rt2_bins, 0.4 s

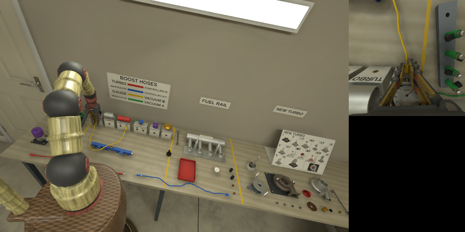R 697 148 904, 0 0 -100, 15 99 0, 14. Base. Camera -298 -264 1867, 75 -16 -64, -8 -98 15

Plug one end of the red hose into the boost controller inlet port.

0 127 128 129 128 128 128 198 128 128 128
